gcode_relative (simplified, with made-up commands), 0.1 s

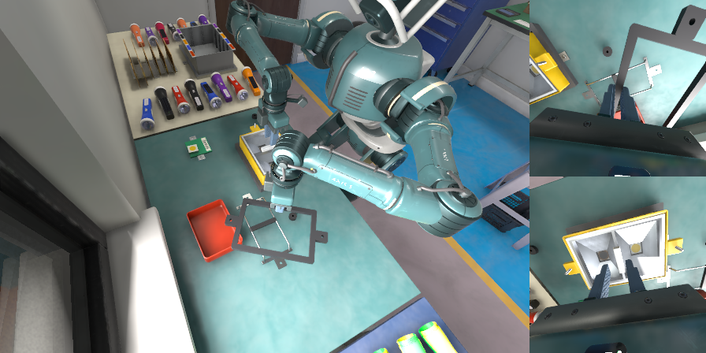R 374 3 115, 0 -1 -100, 0 100 -1, 28. L 468 241 127, -1 0 -100, 58 81 0, 11. Base. Camera 677 506 690, -30 -52 -80, -90 44 5

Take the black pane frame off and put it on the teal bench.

T2 G91 G1 X11.8 Y17.7 Z0.1 A0.2 B0.1 C4.1 S0.0
